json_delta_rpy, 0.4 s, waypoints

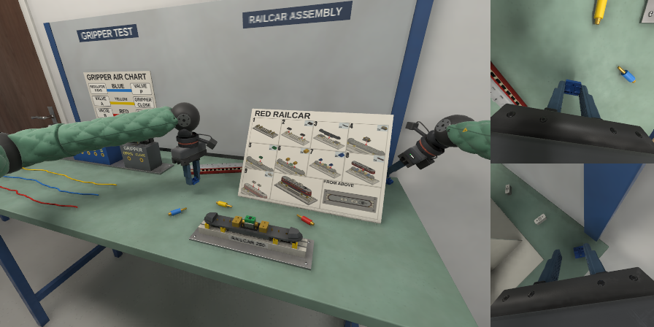R 1014 -284 59, 30 53 -79, 87 -50 0, 43. L 684 315 56, 0 0 -100, -100 10 0, 28. Base. Camera 156 -158 405, 81 42 -40, 45 -89 -3

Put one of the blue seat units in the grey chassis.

{"right": {"position": {"x": -0.1, "y": 0.1, "z": 0.0}}, "left": {"position": {"x": -17.2, "y": -25.6, "z": 40.4}, "rotation": {"roll": -0.1, "pitch": 0.1, "yaw": 2.3}, "grip": 0.16}}
